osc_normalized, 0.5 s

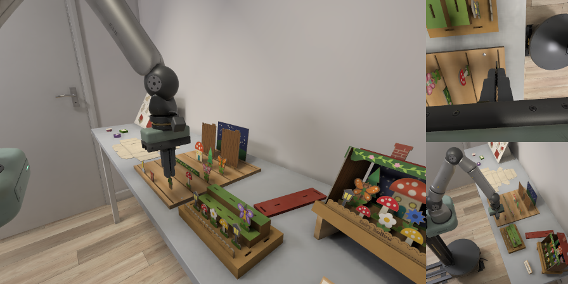R 442 -144 85, 0 0 -100, -100 0 0, 2. Base. Camera 251 -586 315, 58 76 -30, 80 -61 -1

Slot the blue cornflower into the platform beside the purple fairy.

[0.168, -0.573, 0.223, 0.000, 0.000, 0.000, 1.00, 0.000, 0.000, 0.000]
